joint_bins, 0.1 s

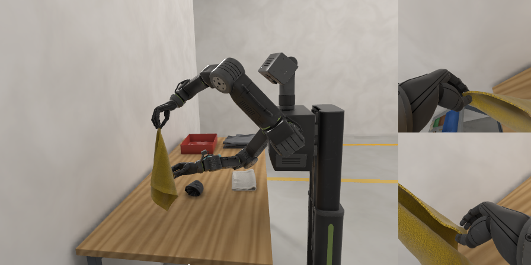R joints 30 26 -57 112 -26 -48 148, 555 21 206, 53 83 -15, 84 -54 0, 18, tips 12 24 105, 18 55 105, 3 55 105, -10 55 102, -23 57 92. L joints 143 8 -129 89 91 -79 83, 577 93 440, 13 34 -93, -91 -33 -25, 0, tips 15 -36 103, 17 -50 106, 3 -47 104, -10 -43 102, -23 -44 92. Torso joints 748. Base. Camera 182 1235 676, 19 -96 -22, -98 -18 -6

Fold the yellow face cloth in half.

129 126 128 126 128 128 127 60 128 128 128 128 128 128 128 128 128 128 128 128 128 128 128 128 128 128 128 128 128 128 0 128 128 128 128 128 128 128 128 128 128 128 128 128 128 128 128 128 128 128
